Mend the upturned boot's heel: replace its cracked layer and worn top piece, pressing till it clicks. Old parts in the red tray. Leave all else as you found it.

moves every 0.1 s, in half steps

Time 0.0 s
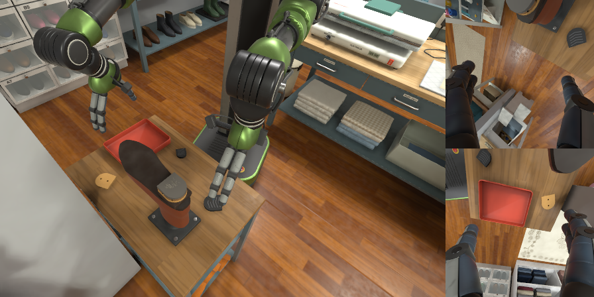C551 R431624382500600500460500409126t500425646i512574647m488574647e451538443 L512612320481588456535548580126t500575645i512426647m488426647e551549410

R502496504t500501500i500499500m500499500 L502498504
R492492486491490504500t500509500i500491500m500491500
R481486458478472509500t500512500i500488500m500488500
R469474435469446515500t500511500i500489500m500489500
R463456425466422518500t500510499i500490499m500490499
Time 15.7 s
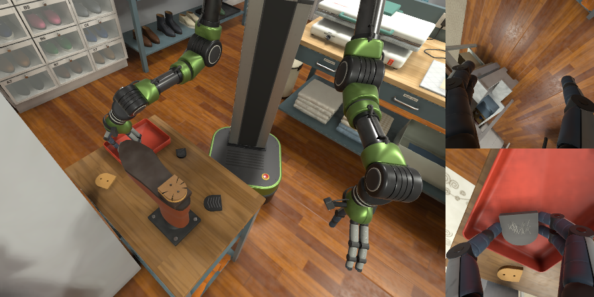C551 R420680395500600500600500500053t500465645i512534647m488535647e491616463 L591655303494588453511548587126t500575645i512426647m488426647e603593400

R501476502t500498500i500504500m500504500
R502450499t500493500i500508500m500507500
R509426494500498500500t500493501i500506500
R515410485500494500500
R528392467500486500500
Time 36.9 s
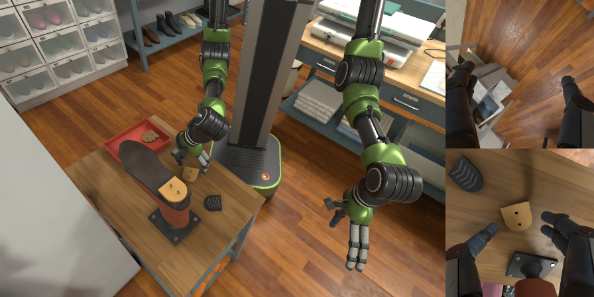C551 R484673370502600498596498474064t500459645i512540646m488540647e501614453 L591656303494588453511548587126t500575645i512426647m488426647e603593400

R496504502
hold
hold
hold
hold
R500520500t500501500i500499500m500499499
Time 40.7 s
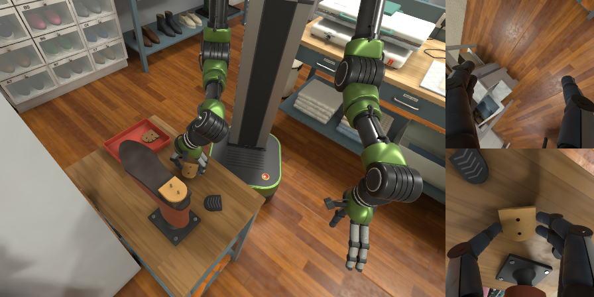C551 R483675369502600500599498484051t500464646i512532647m488532647e501614453 L591655303494588453511548587126t500575645i512426647m488426647e603593400

hold
hold
R505468491500492500500
R508436482500482500500
R513394469500472500500
R516368461500464500500
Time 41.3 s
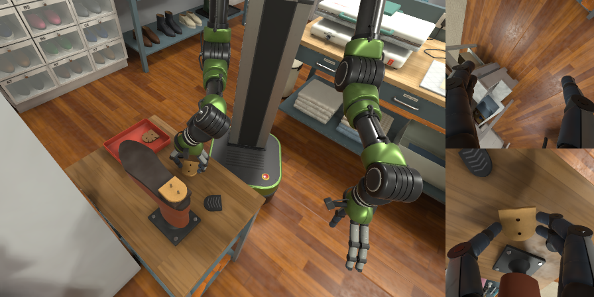C551 R484667367502600500600498491051t500464646i512532647m488532647e502614452 L591655303494588453511548587126t500575645i512426647m488426647e603593400

R520350453500458500500
R521340450500454500500
R521338450500454500500
R518336449500454500500
R517338446500452500500
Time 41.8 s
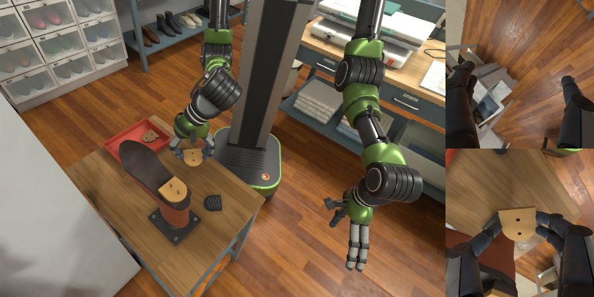C551 R488636357502600500598498521051t500464646i512532647m488532647e503611442 L591655303494588453511548587126t500575645i512426647m488426647e603593400

R513342436500448500500
R498366415500440500500
R480396392500432500500
R461452378500432500500
R447500377498438501500
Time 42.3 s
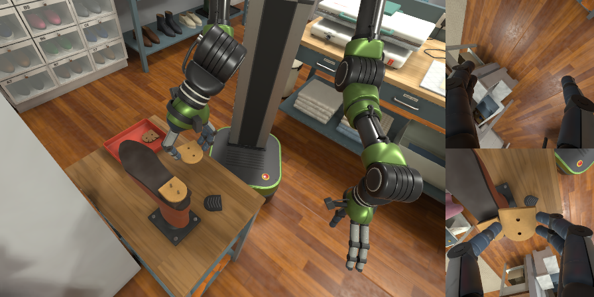C551 R488612338501600502581498559051t500464646i512532647m488532647e501600422 L591655303494588453511548587126t500575645i512426647m488426647e603593400

R447532396498452501500
R455542421496466500500
R472532453497480499500
R485520478
hold
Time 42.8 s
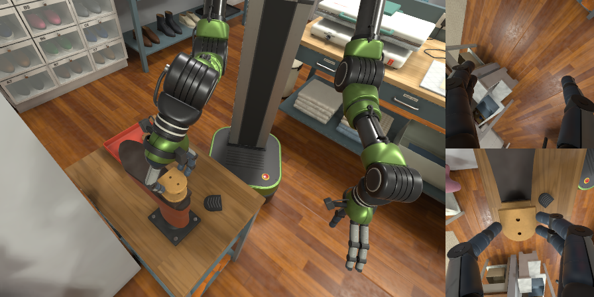C551 R480618323501600502564498577051t500464646i512532647m488532647e497594415 L591655303494588453511548587126t500575645i512426647m488426647e603593400

hold
R501500502498500501500
hold
R501502502
R502512504
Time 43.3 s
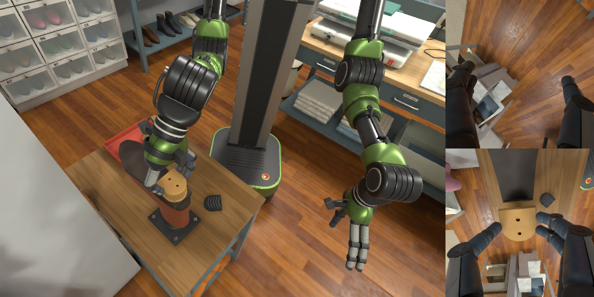C551 R480618322501600501564499577051t500464646i512532647m488532647e497595416 L591655303494588453511548587126t500575645i512426647m488426647e603593400

R502522504498500501500
R500526504
R499528503
R499526503
R501524502
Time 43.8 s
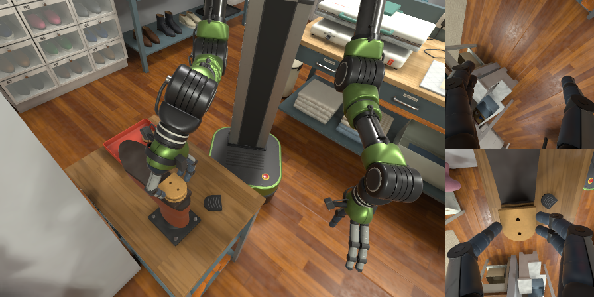C551 R480623323501600501564499577051t500464646i512532647m488532647e497596418 L591655303494588453511548587126t500575645i512426647m488426647e603593400

R501516502
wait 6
R499500503
hold
hold
R499502503t500502500i500498500m500498500
Rt500499500i500499500m500499500
Rt500498500i500502500m500502500
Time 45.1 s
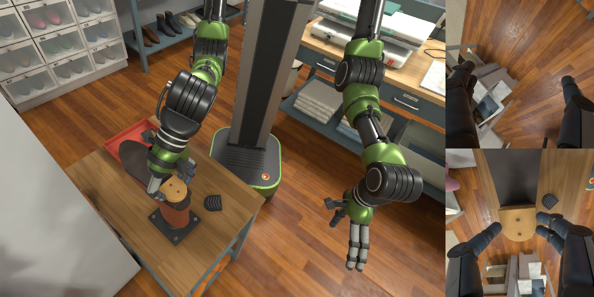C551 R480625323500600500564499577052t500463646i512532647m488532647e497597418 L591655303494588453511548587126t500575645i512426647m488426647e603593400

R501498502t500497500i500503500m500503500
R502480504t500496500i500505500m500504500
R505458507500502500500t500493500i500509500m500509500
R522444523500508500500t500495500
R544446545500516500500t500498500
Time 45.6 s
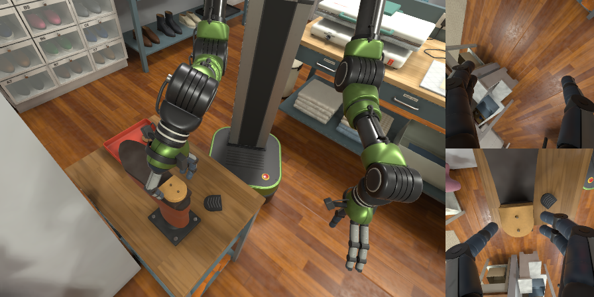C551 R480621323501600500565499576066t500456646i512540647m488540647e497596418 L591655303494588453511548587126t500575645i512426647m488426647e603593400

R573454572500524500500
R595466591500532500500
R606492601502542499500
R607524599502548499500
R583572572502550499500
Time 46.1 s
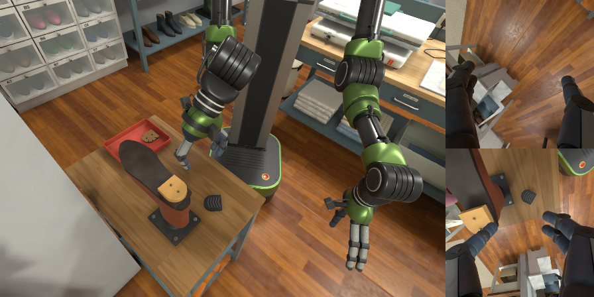C551 R496616338501600500578500562068t500456646i512542647m488542647e506602426 L591655303494588453511548587126t500575645i512426647m488426647e603593400

R554614543502550499500
R526644515502546499500
R510658498500542500500
R503662490500540500500
R499660487500538500500
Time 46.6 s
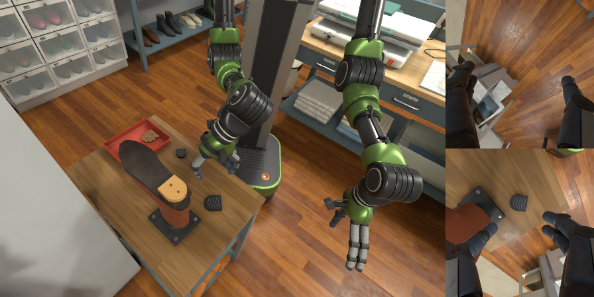C551 R505643344501600500595499531068t500456646i512542647m488542647e508606433 L591656303494588453511548587126t500575645i512426647m488426647e603593400

R499654487500538500500
R498644490498534501500
R500618494498524501500
R499588498
R500554500
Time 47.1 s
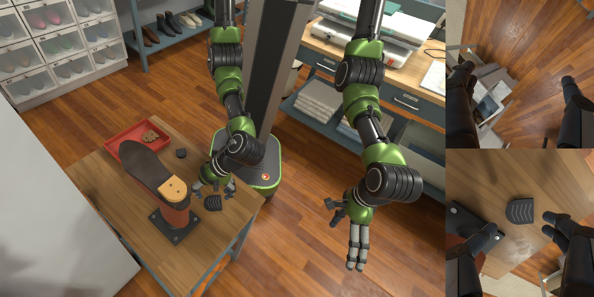C551 R504670341501600500599499511068t500456646i512542647m488542647e509604428 L591656303494588453511548587126t500575645i512426647m488426647e603593400

hold
hold
hold
hold
R499518503i500499500m500499500
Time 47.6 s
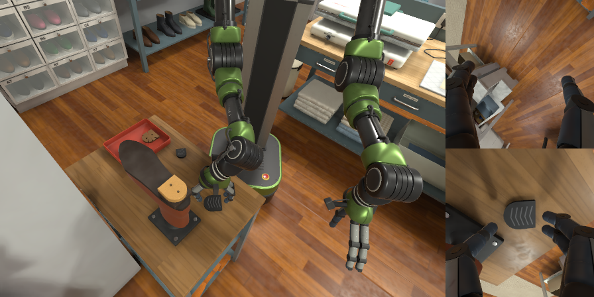C551 R504674341501600500599499511068t500456646i512542647m488542647e509603428 L591656303494588453511548587126t500575645i512426647m488426647e603593400

R499538503t500504500i500497500m500497500
R499546503501500497500t500500499i500499500m500499500
R499542503t500505500i500496500m500496500
R499526503t500499500i500501500m500501500
Ri500501500m500501500
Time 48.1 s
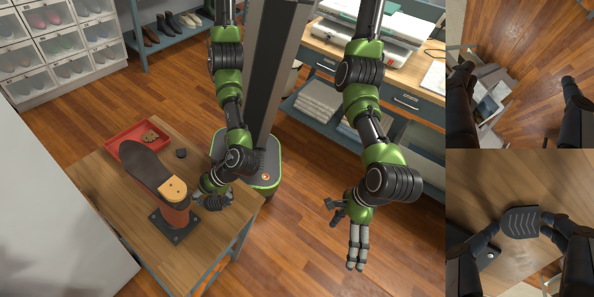C551 R504682341502600500599498511063t500460645i512540647m488540647e509602426 L591655303494588453511548587126t500575645i512426647m488426647e603593400

Rt500498500
hold
R499504503500500500500t500498500
hold
Rt500497500
Rt500503500i500496500m500496500
Rt500505500i500495500m500495500
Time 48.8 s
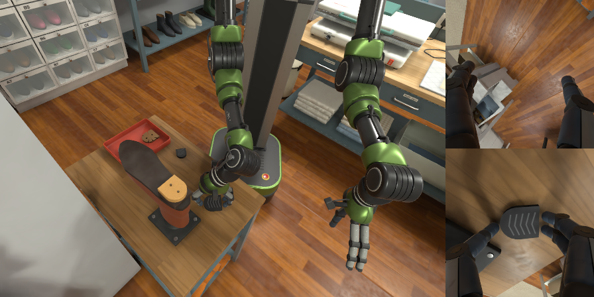C551 R504682341501600500599499511064t500459645i512540647m488540647e509602425 L591655303494588453511548587126t500575645i512426647m488426647e603593400

R499504503
Ri500495500m500495500
Rt500505500i500495500m500495500
Ri500495500m500495500
Rt500501500i500499500m500499500
Rt500504500i500498500m500498500
R500502504
Rt500505500i500497500m500497500
R500500504
hold
R500498504
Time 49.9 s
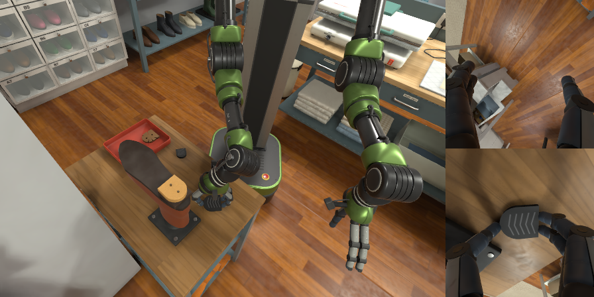C551 R504682341501600500599499511057t500462645i512536647m488536647e509602425 L591655303494588453511548587126t500575645i512426647m488426647e603593400

R500496504
R502492504
R501488502
R501484502
R499480503
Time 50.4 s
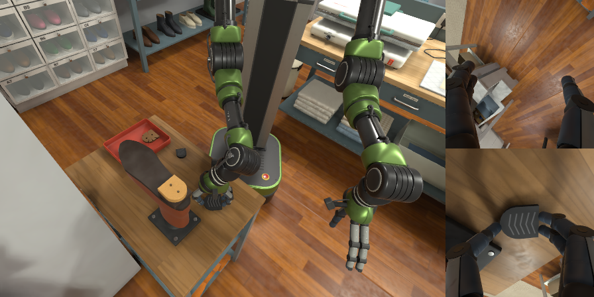C551 R504680341501600500599498511056t500463645i512536647m488536647e509602426 L591655303494588453511548587126t500575645i512426647m488426647e603593400

R499474503
R499472503
R499470503
R499478503
hold
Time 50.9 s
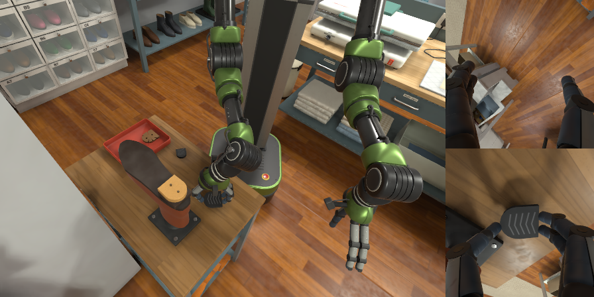C551 R504675341502600500599498511056t500463645i512536647m488536647e509603427 L591655303494588453511548587126t500575645i512426647m488426647e603593400

hold
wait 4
R500496500
hold
hold
hold
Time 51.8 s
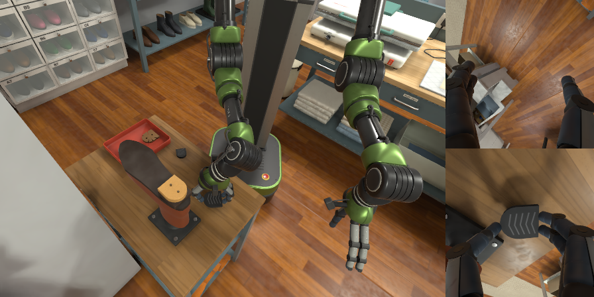C551 R504675341502600500599498511056t500463645i512536647m488536647e509603427 L591655303494588453511548587126t500575645i512426647m488426647e603593400

R502478506500522500500
R506454509497546499500
R513422495488574496500
R516402476477592492500
R518388443458594482500
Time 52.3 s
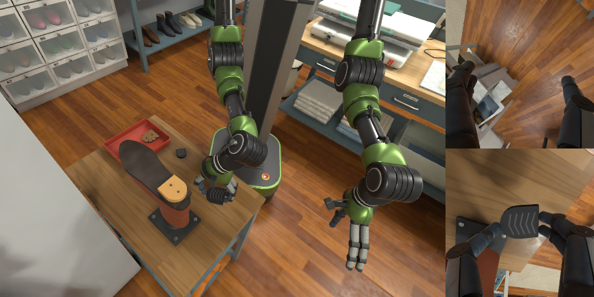C551 R506663339503600491596495472056t500463645i512536647m488536647e509602425 L591655303494588453511548587126t500575645i512426647m488426647e603593400

R516386418443590476500
R514388412433588467500
R513392421431588459500
R510400440437590452500
R509408458447590444500
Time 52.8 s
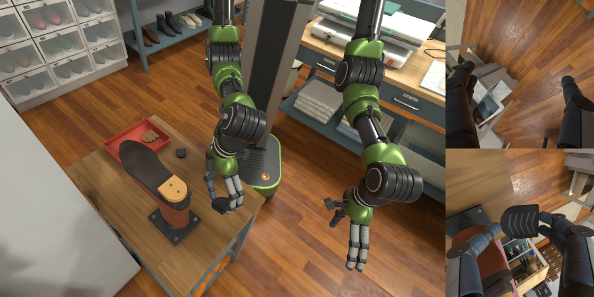C551 R510642322507584446557452433056t500463645i512536647m488536647e507602425 L591655303494588453511548587126t500575645i512426647m488426647e603593400

R505420474457592438500
R504428488468592431500
R503438501479592427500
R500444511491592424500
R499450520502592421500
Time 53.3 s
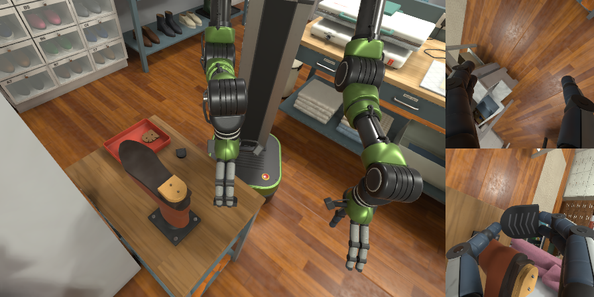C551 R511628320502570429481430431056t500463645i512536647m488536647e504604429 L591655303494588453511548587126t500575645i512426647m488426647e603593400

R495456526513590421500
R493458531524588421500
R487460536533586422500
R479458539541586427500
R466460540550586432500
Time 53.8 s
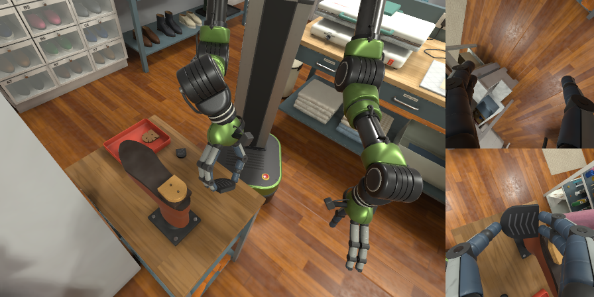C551 R508620326501582443415470456056t500463645i512536647m488536647e499604429 L591655303494588453511548587126t500575645i512426647m488426647e603593400

R452462535556588442500
R437468526563588453500
R421476513569590468500
R410484498572592481500
R406492480563596490500
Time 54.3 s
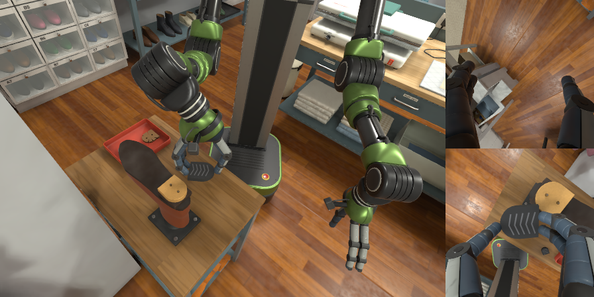C551 R494616329501599484401503511056t500463645i512536647m488536647e491597420 L591655303494588453511548587126t500575645i512426647m488426647e603593400

R408498464548600496500
R422502458528592499500
R438502460513578501500
R463500474503552501500
R481498486
